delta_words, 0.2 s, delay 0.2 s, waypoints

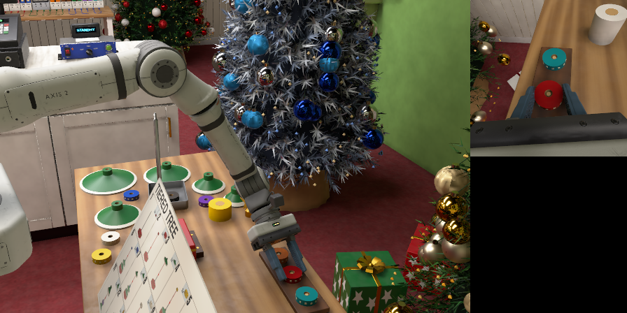R 128 681 879, 39 64 -66, -87 1 -50, 44. Camera 1429, 0 41 91, 100 0 0

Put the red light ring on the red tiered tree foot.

R left 4 up 56 away 2 tipaway 0 close 9
